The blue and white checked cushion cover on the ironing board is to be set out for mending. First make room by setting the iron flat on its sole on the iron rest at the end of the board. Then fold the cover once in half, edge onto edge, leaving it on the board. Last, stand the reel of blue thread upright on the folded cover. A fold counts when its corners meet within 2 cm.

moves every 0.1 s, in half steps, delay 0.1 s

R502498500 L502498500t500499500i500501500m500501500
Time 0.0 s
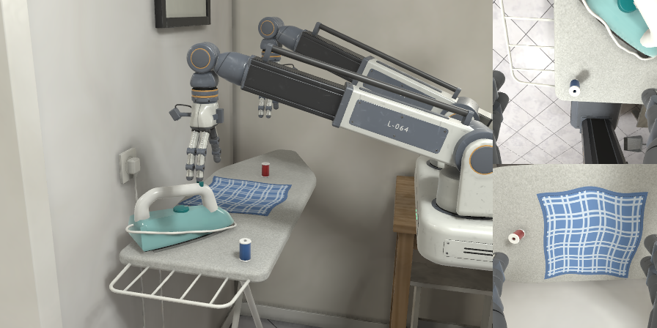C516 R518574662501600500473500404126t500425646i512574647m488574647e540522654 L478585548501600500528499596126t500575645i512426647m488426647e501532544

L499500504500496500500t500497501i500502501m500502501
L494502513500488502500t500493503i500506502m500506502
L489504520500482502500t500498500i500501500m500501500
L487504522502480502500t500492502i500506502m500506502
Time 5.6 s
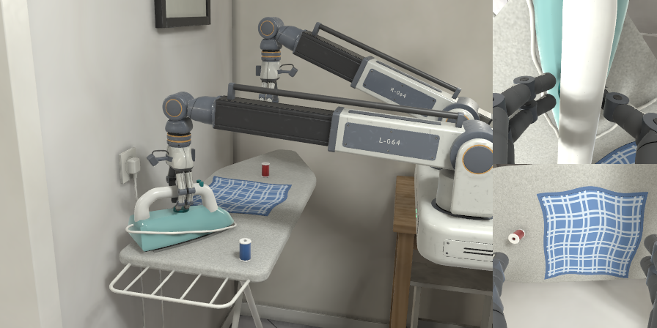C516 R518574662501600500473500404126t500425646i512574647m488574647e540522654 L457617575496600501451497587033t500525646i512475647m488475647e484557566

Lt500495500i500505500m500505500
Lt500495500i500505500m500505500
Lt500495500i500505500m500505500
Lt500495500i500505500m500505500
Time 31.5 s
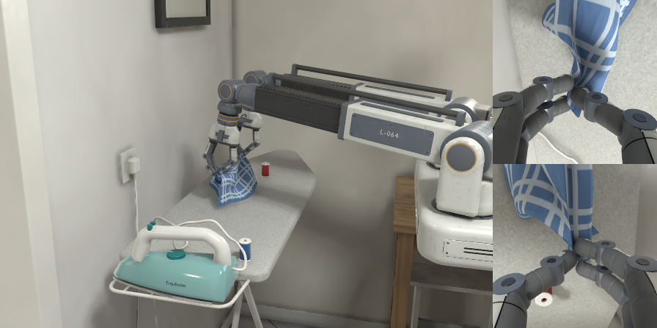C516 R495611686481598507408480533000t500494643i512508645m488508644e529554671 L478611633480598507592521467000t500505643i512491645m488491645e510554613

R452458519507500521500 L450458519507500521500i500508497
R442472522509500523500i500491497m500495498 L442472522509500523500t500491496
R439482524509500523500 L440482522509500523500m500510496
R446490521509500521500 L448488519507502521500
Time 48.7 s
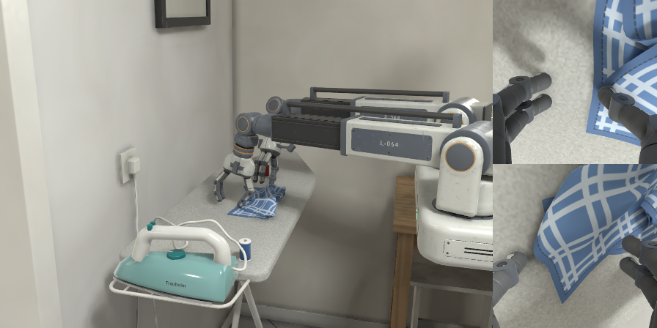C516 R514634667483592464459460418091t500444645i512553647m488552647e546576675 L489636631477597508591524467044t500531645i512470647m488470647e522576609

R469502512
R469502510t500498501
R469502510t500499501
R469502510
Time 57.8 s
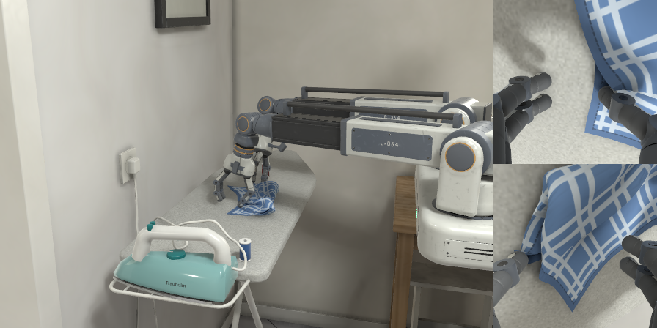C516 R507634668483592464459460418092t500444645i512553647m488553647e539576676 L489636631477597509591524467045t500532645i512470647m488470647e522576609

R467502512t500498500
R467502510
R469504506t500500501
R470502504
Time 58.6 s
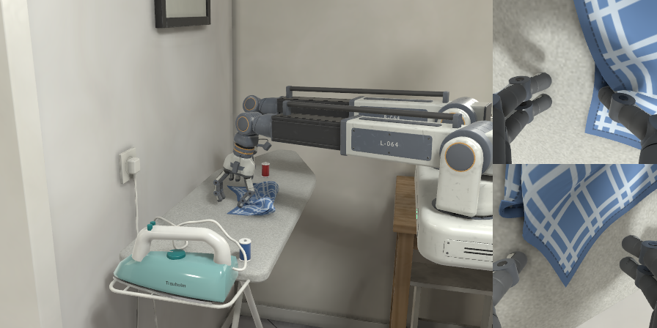C516 R496634671483592464459460418091t500445646i512553647m488553647e528576681 L489636631477597509591524467045t500532646i512470647m488470647e522576609

Rt500501500
R500500498 Lt500502501
R500484498
R502464500t500501500
R508446501 Lt500502500
R516442502t500503500i500498500m500498500
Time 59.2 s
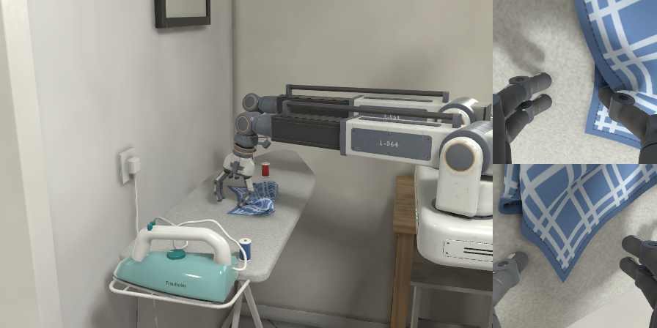C516 R495631671482592464460460418090t500445645i512553647m488553647e528573681 L489636631477597508591524467045t500532646i512470647m488470647e522576609

R528454498501508496500t500504500i500497500m500497500
R538470495505514491500t500503500
R547480492507518491500i500501500m500501500
R556486493507518489500t500503500i500497500m500497500
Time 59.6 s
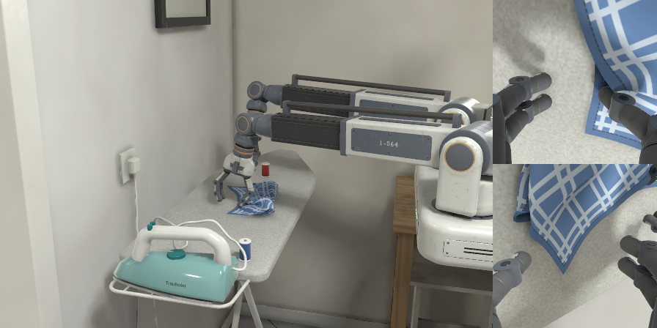C516 R501622671483592466455462419085t500449645i512550647m488550647e533565679 L489636631477597508591524467045t500532645i512470647m488470647e522576609

R557490492507518489500t500501500
R556492493507518489500t500503500i500496500m500496500
R549492491505516491500t500503500i500495500m500495500
R539492493503512492500i500495500
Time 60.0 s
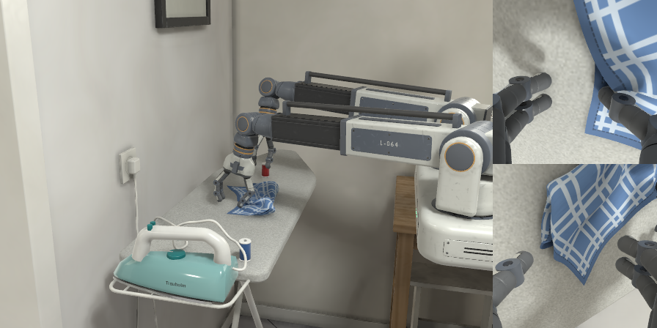C516 R513620670486595473440471425080t500451645i512548647m488548647e544562673 L489636631477597508591524467045t500532645i512470647m488470647e522576609

R522494495t500503500m500496500
R508496497502502498500
Rt500503500
Rt500502500i500497500m500497500
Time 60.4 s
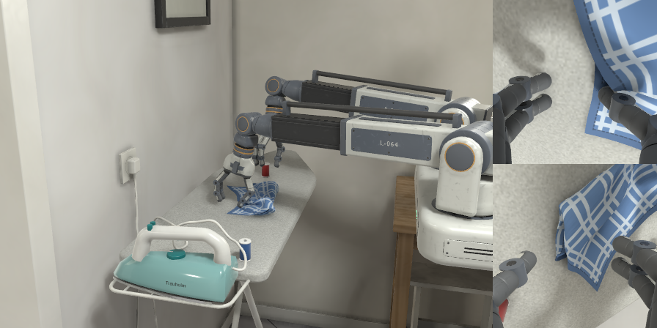C516 R517619670488596475436474428072t500454645i512544647m488544647e546561671 L489636631477597508591524467045t500532645i512470647m488470647e522576609

R500498500500502500500t500502500i500499500m500499500
R494500499500512498500t500503500i500497500m500497500
R488502500501524496500t500507500i500495500m500495500
R484502498503532496500t500502500i500499500m500499500
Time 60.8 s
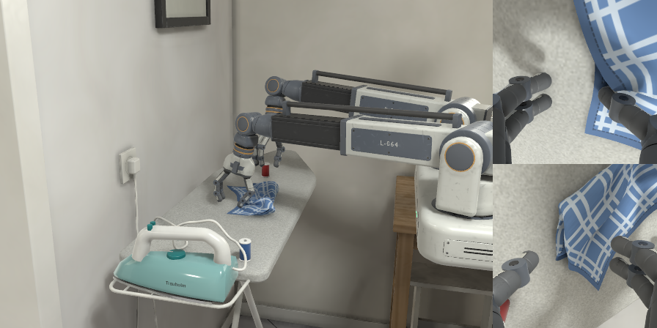C516 R516619670488596476432474432067t500457645i512542647m488541647e545561671 L489636631477597508591524467045t500532645i512470647m488470647e522576609

R484504498503536496500t500505500i500496500m500496500 Lt500501501
R482504498503538494500t500499500i500501500m500501500
R480504499503538494500t500501500i500499500m500499500
R480504499503538494500t500499500
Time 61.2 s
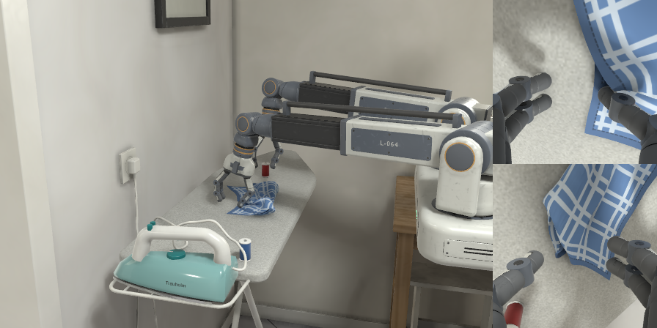C516 R513620670487597481417479449061t500461645i512539647m488539647e543562669 L489636631477597508591524467044t500531646i512470647m488470647e522576609

R481504496501538494500t500501500
R481504496501538494500t500504500i500497500m500497500
R480504499503538494500t500502500
R480504499503538494500t500504500i500497500m500497500
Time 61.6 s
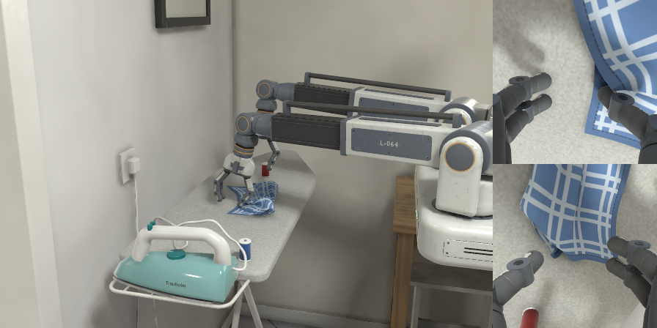C516 R508622670487598487404485477058t500462645i512538647m488538647e538563666 L489636631477597508591524467044t500531646i512470647m488470647e522576609

R480504499503538494500t500501500
R482504498503538494500t500504500i500497500m500497500
R482504498503538494500t500501500i500499500m500499500
R482502498503538494500t500504499i500497499m500497499 Lt500502500
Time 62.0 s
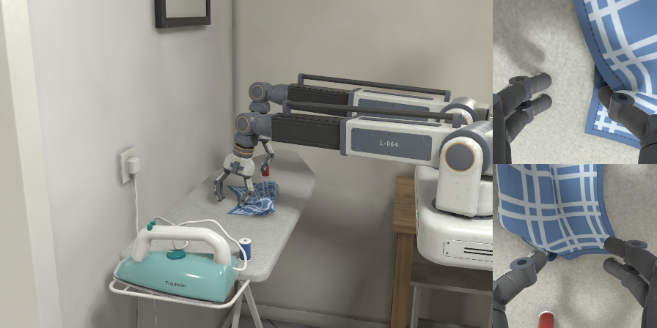C516 R504623670490599493401490504053t500465646i512535647m488535647e532563663 L489636631477597508591524467044t500531646i512470647m488470647e522576609

R480502499503538494500t500501500i500499500m500499500
R480504499503538496500t500504499i500497499m500497499
R480504499503538496500t500500501i500500501m500500501
R480504499503538494500t500503500i500497500m500497500
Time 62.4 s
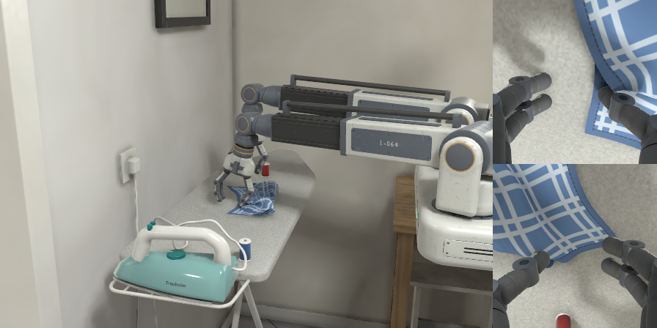C516 R500625670493600497404494528049t500467645i512534646m488533647e528564662 L489636631477597508591524467045t500531645i512470647m488470647e522576609

R480504499503536494500t500500501m500498500
R484502498501532496500t500503499m500497499
R490500499501524496500t500499500i500499500m500499500
R494500499502514498500
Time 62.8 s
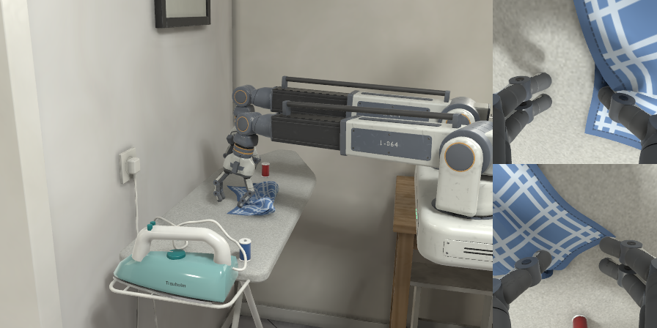C516 R495626670497600501416497554045t500469645i512531647m488531646e520565660 L489636631477597508591524467045t500531645i512470647m488470647e522576609

R498498498
hold
hold
R504512497 Lt500501501
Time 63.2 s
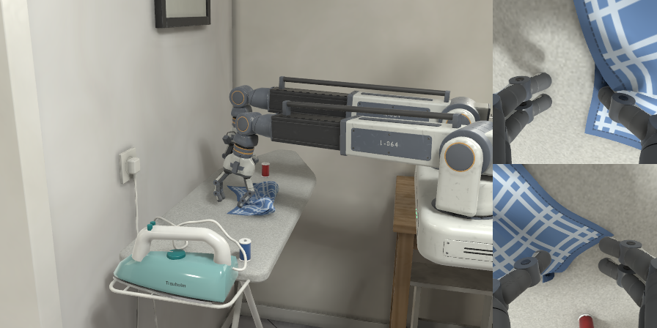C516 R495626670498600502418497557046t500468645i512531647m488531647e520565660 L489636631477597508591524467045t500531645i512470647m488470647e522576609

R504528497
R504540497
R504542497
R504536497
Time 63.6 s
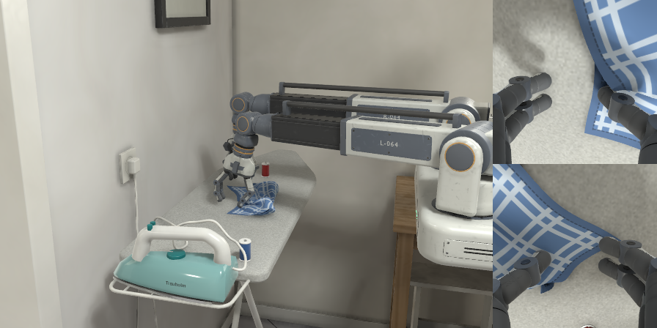C516 R495634670498600502418497557046t500468645i512531647m488531647e520572660 L489636631477597508591524467044t500531646i512470647m488470647e522576609

R504526497
R502520498
R502518498
R502510498t500504500i500497500m500497500 Lt500502500
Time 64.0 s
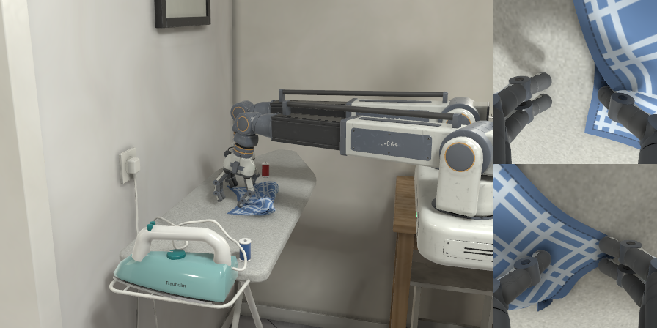C516 R496639669498600502418497557046t500468645i512531647m488531647e520575659 L489636631477597508591524467044t500531646i512470647m488470647e522576609

R500508500t500502500
R500508500t500503500
Rt500509498i500493498m500493498
Rt500515496i500489497m500489497
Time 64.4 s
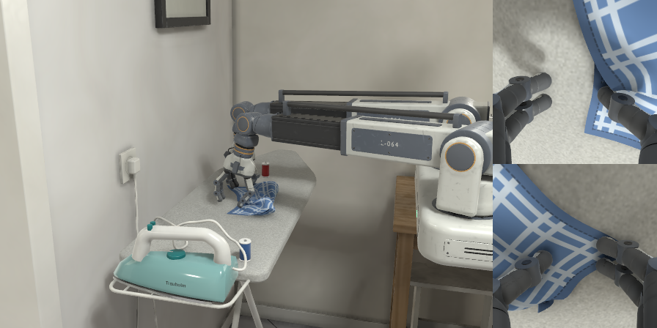C516 R496639669498600501418498557042t500470645i512528647m488528647e520576660 L489636631477597509591524467044t500531645i512470647m488470647e522576609

Rt500516496i500489497m500489497
Rt500513497i500492498m500492498
Rt500509498i500493499m500493499
Rt500507499m500494499
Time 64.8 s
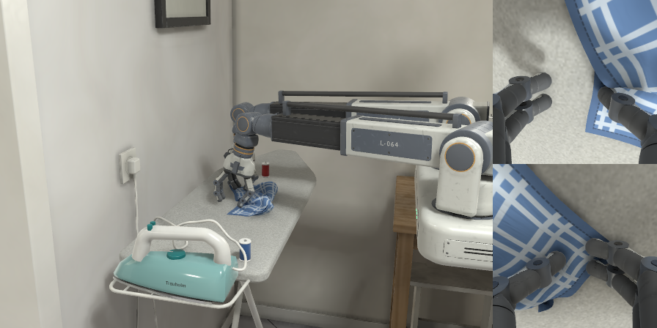C516 R496640669498600501418498557017t500484641i512517643m488518644e520577660 L489636631477597508591524467044t500531645i512470647m488470647e522576609

R502500500502500502500t500506500i500495500m500494500
Rt500504500i500495500m500494500
R502500498500500502500t500501501i500497501m500497501
R502500498t500492505i500505503m500506503
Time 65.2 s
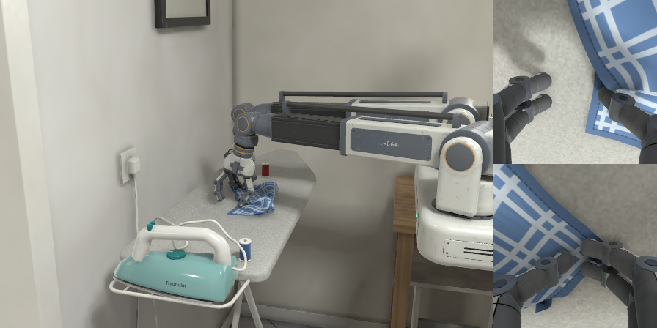C516 R495640669497600503418496557004t500491641i512512644m488512644e521577659 L489636631477597508591524467045t500531645i512470647m488470647e522576609

Rt500496503i500502502m500503502
R502500498500500500500t500494504i500502503m500503503
R502502498502500502500t500498501i500501501m500500501
Rt500504499i500496499m500496499
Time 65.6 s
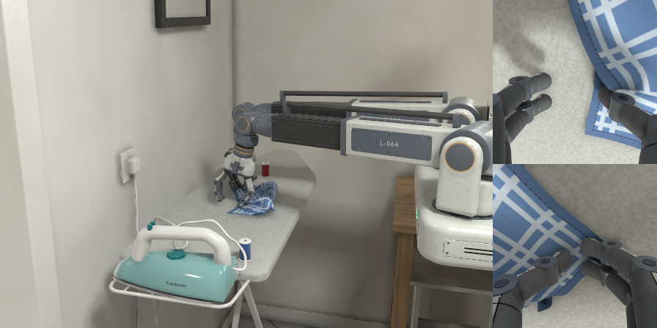C516 R495639669496600503418495557007t500489643i512513645m488513645e522576659 L489636631477597508591524467044t500531645i512470647m488470647e522576609

R502504498503500504500t500510496i500491497m500491497
R502504498503500504500
R504502497503500504500t500508497
R504500497503500504500i500495499m500495499
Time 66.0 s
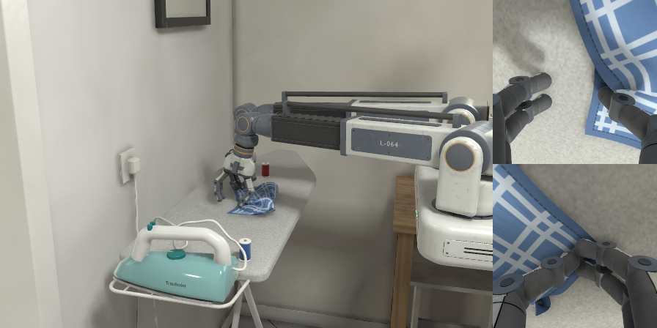C516 R495640669493600505418491557000t500497640i512507643m488507643e523577658 L489636631477597508591524467044t500531645i512470647m488470647e522576609

Rt500504499i500495499
Rt500493505i500503503m500504503
Rt500495505i500501503m500501503
hold
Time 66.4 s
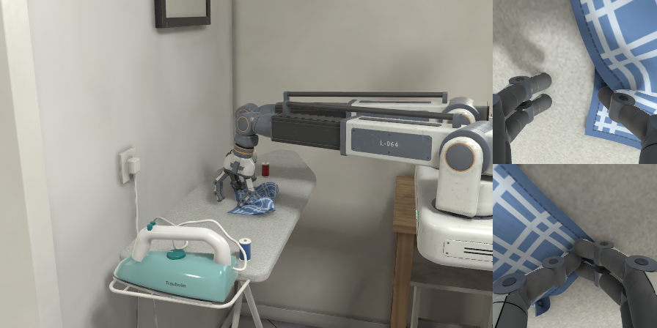C516 R496640669492600506418490557000t500496642i512507645m488507645e524577657 L489636631477597508591524467044t500531645i512470647m488470647e522576609

Rt500499503i500499502m500499502
Rt500500502i500497501m500498501
R502500500t500501502i500497501m500497501
R502488500t500502501i500495500m500496500
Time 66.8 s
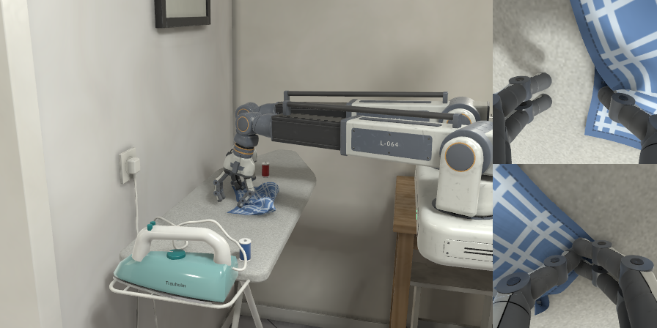C516 R496639669492599506418490557000t500496645i512506647m488506647e524576657 L489636631477597509591524467044t500531645i512470647m488470647e522576609

R502474500t500492501i500505500m500505500
R502466500t500492500i500505499
R502468500t500494500i500504499m500504499
R502470500t500495500i500505500m500505500
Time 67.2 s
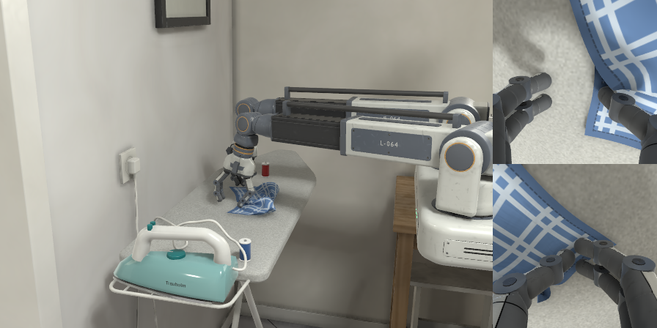C516 R496634669492600505418490557002t500490645i512509646m488509646e524572657 L489636631477597508591524467045t500531645i512470647m488470647e522576609

R504470499t500495500i500506500m500505500
R506472499t500495500m500505500
R506476501t500495500i500505500m500505500
R508476501t500496500i500504500m500505500
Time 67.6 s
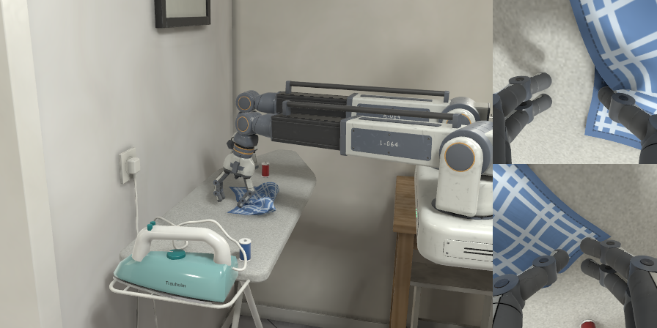C516 R496629670492600505418490557013t500484646i512514646m488514646e525567657 L489636631477597508591524467045t500531645i512470647m488470647e522576609

R512478500498498500500t500495500i500505500m500506500
R516480502494496501500t500496500i500505500
R521482503490492501500t500495500i500505500m500505500 Lt500501501
R527484504486490502500t500496500i500505500m500504500
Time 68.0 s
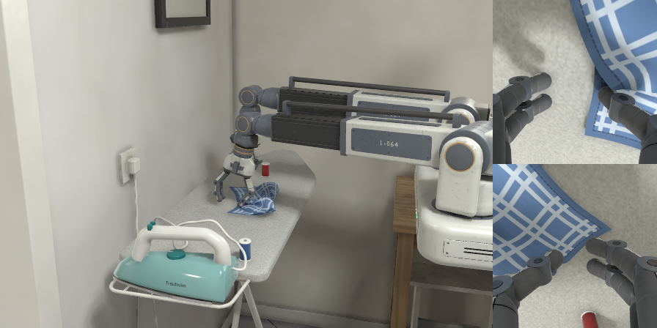C516 R499625670491600501417492555024t500479646i512520646m488520646e528564660 L489636631477597508591524467045t500531645i512470647m488470647e522576609

R533486506484490502500t500495500i500505500m500505500
R533488506484492502500t500496500i500504500m500504500
R533490506486492502500t500495500i500505500m500505500
R533490506486490502500t500496500i500504500m500504500
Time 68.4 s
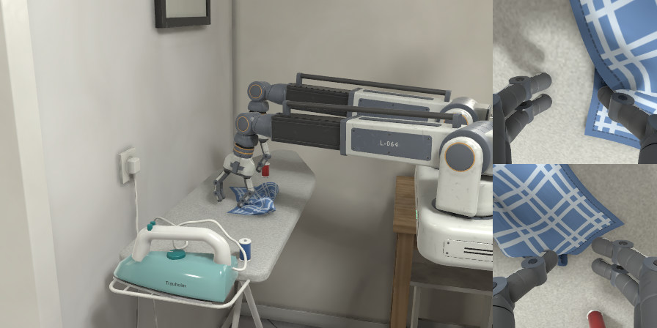C516 R505623671490599491414496551033t500474646i512524647m488525646e533563665 L489636631477597508591524467044t500531646i512470647m488470647e522576609

R533490506484490504500t500495500i500505500m500505500
R531490506486490504500t500496500i500504500m500504500
R527492504490492501500 Lt500502500
R514494502494496501500
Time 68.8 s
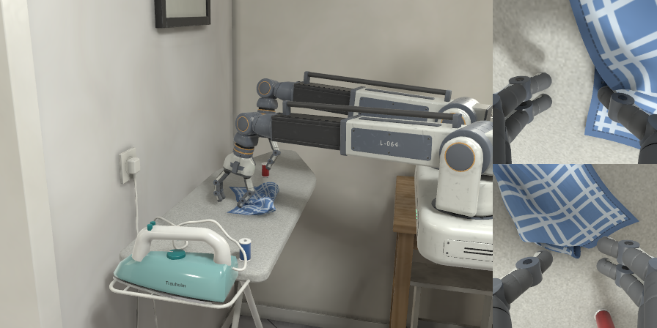C516 R512621672489597480410499544044t500469646i512530647m488530647e541562672 L489636631477597508591524467044t500531646i512470647m488470647e522576609

R504496499
hold
hold
R504504487503494496500t500497500i500503500m500503500 L499502496500494500500
R509508479505488493500t500496500i500504500m500504500 L499502496500488500500
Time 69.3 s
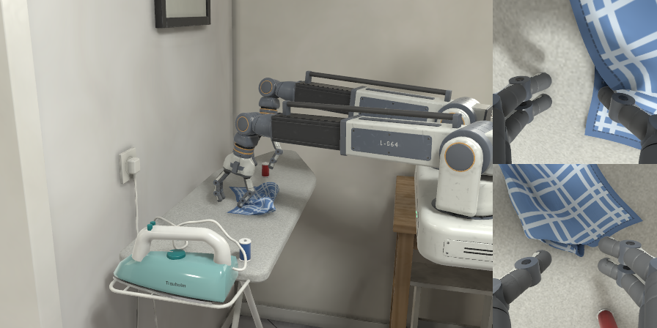C516 R513621673489597478410499544045t500468646i512530647m488530647e541562673 L489636631477597508591524467045t500531645i512470647m488470647e522576609

R508510473507486493500t500495500i500505500m500505500 L499500494500478502500
R508512473507486495500 L501500492500470502500
R508512473507486493500t500495500i500505500m500505500 L501502490500464502500
R508510473507486493500 L501502490500462500500
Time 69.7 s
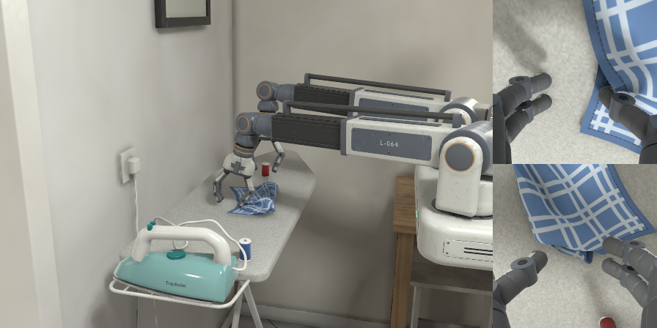C516 R515624667496598483406502534054t500464646i512535647m488535646e539564665 L489636630476597504596524484045t500531645i512470647m488470647e522576611

R508510473507486493500t500495500i500506500m500506500 L501500490500464500500
R508512473507486495500i500504500m500504500 L501500492500466500500
R509514477507486495500t500495500i500506500m500506500 L501500494500474502500
R508516481505486493500t500496500i500504500m500504500 L501500494500482502500
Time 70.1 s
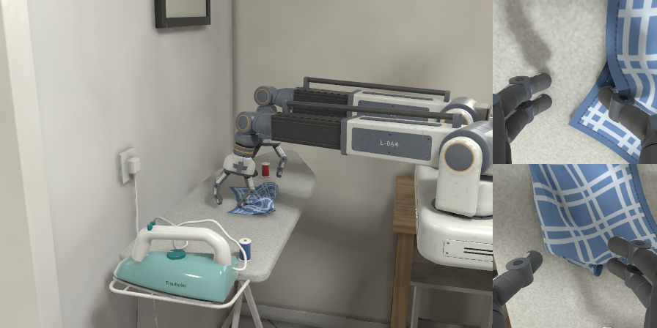C516 R516627662502599488403505524065t500459646i512540647m488540647e538566658 L489637628476597498597524508044t500531645i512470647m488470647e522576612

R506520485503490496500
R505524489
R503528494
R502530498
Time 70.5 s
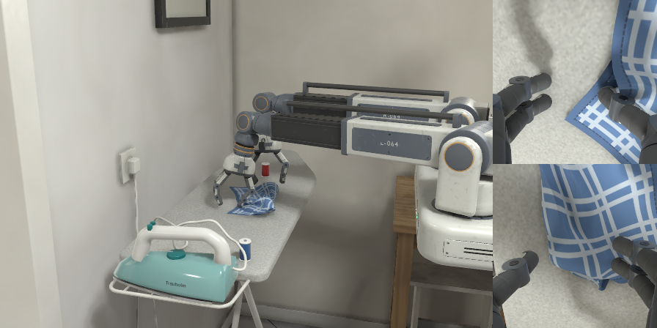C516 R517631659505599490402507518071t500455646i512544647m488544647e538569656 L489637628476597497596524513044t500531645i512470647m488470647e522576613

R500528498
R500522500
R502512500
R502504500
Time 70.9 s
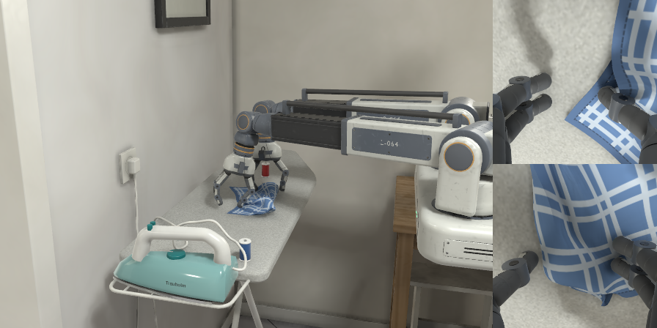C516 R517638659505599490402507519071t500455646i512544647m488544646e538575655 L489637628476597497596524513044t500531645i512470647m488470647e522576613

hold
hold
R500500500m500499500
R496500501t500504500i500497500m500497500
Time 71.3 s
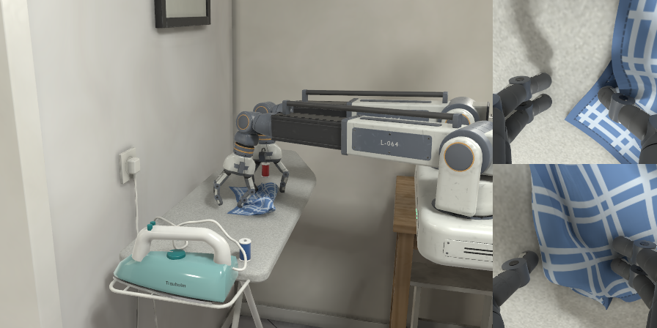C516 R517638659505599490402506519071t500455646i512544647m488543646e538575655 L489637628476597497596524513044t500531645i512470647m488470647e522576613

R494500501t500503500m500497500
R494500501t500503500
R496500501t500508499i500493499m500494500 Lt500501501
R496500501t500505500i500495500m500495501
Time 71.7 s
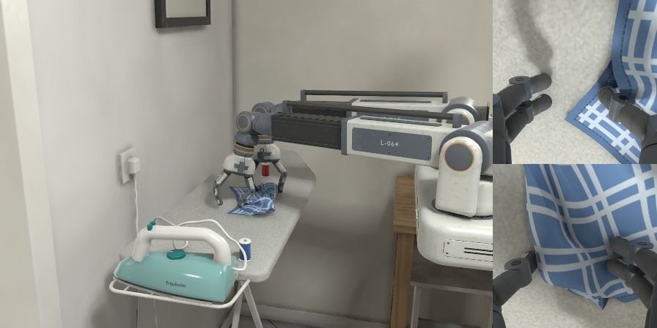C516 R516638659505599490402507519065t500458646i512541647m488539646e537575656 L489637628476597497596524513044t500531645i512470647m488470647e522576613

R496500501t500505500i500495500
R496500501t500503500 Lt500502501
R496500501t500510498i500493499m500493499
R494500501t500516497i500489499m500488499
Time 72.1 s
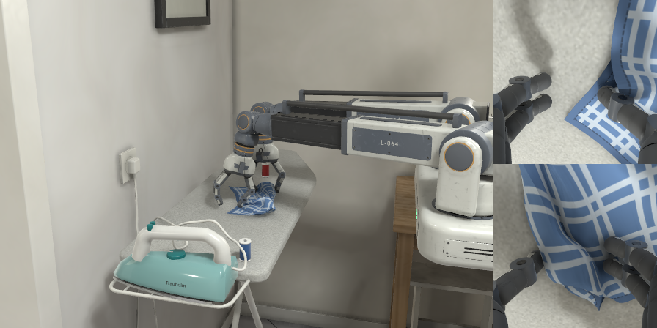C516 R515638660505599491402506519052t500466645i512535646m488534646e535575656 L489636628476597497596524513044t500531646i512470647m488470647e522576613

R494500501t500516497i500488498m500487498
R494500501t500513497i500489498m500488498 Lt500502500
R496500501t500511497i500490498m500489498
R496498501t500508499i500492499m500491499
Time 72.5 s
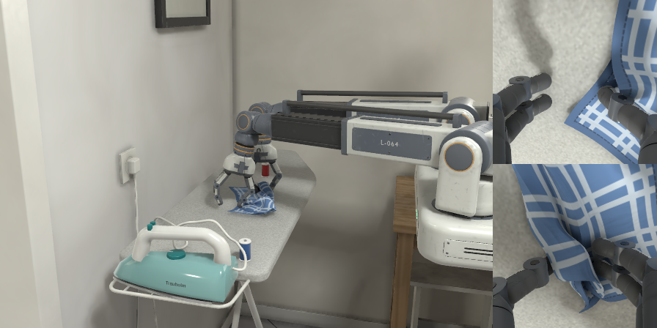C516 R514638660505599490402507519022t500482642i512522644m488521644e534576656 L489636628476597497596524513044t500531646i512470647m488470647e522576613

R496496501i500493500
R496496501t500505500i500494500m500494500
R498496500
R498496498m500496500
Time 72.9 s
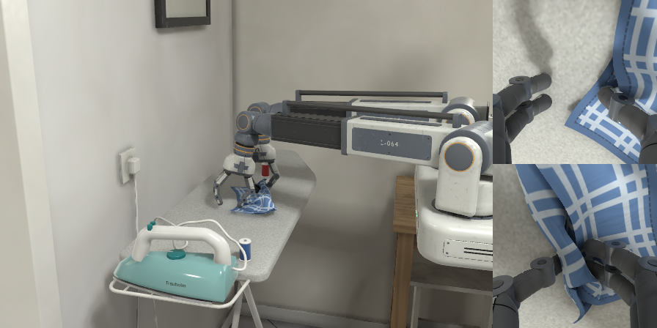C516 R513638660505599490402507519011t500487642i512515644m488515644e533575657 L489636628476597497596524513044t500531646i512470647m488470647e522576613

R498494498t500502500i500497500
Rt500503500i500497500m500497500
R500494500t500506499i500495499m500495499
Rt500507498i500494499m500493499
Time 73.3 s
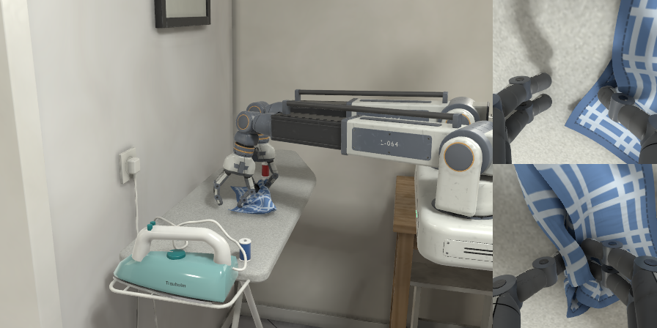C516 R512638660505599490402507519007t500489642i512513644m488513645e532575657 L489636628476597497596524513044t500531646i512470647m488470647e522576613

R498496500t500508497i500493498m500493498
R498496500t500508497i500493498m500493498
Rm500493498 Lt500502500
R500496498t500508497
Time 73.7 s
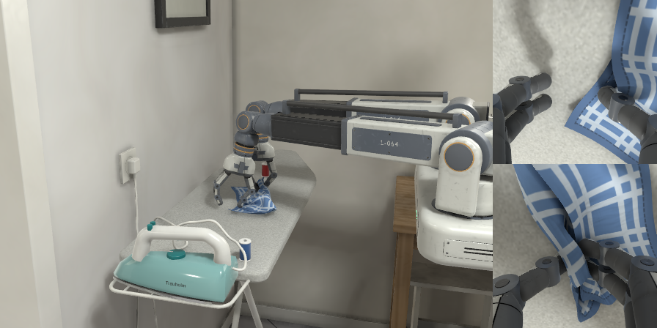C516 R512637660505599490402507519003t500490642i512511644m488511645e532575657 L489636628476597497596524513044t500531645i512470647m488470647e522576613

R500496498i500493498m500493498
hold
Rt500509497
Rm500493497
Ri500493497m500492497
Rt500510496i500492497
R502496500 Lt500502501
R504484499
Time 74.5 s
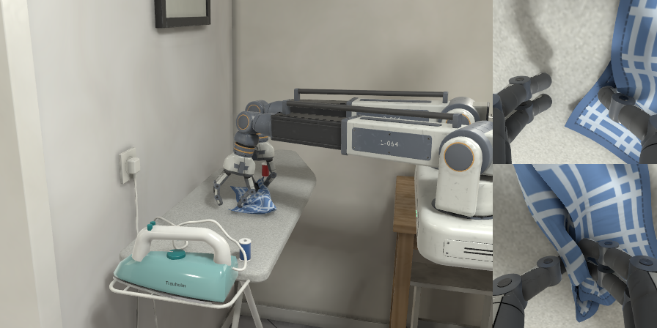C516 R512637660505599490402507519003t500491643i512511645m488510645e532574657 L489637628476597497596524513045t500531645i512470647m488470647e522576613

R506472501
R508464501i500491497m500491497
R508460503
R512458502499502504500
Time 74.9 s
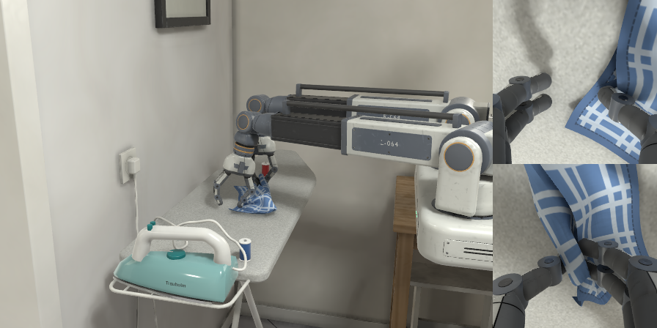C516 R513630661505599490402507519002t500491643i512510645m488510645e533569657 L489636628476597497596524513045t500531646i512470647m488470647e522576613

R519460504499506508500t500510496
R523462503498508514500
R525466505498510518500
R525470505498510518500t500511495i500491497m500490496
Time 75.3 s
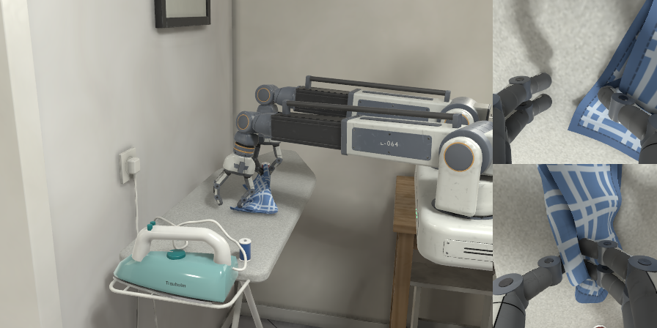C516 R517623662495599489403498524002t500491644i512510645m488510646e543563658 L489636628476597497596524513045t500531646i512470647m488470647e522576613

R521476503498508514500
R512484502499504508500
hold
Lt500501500
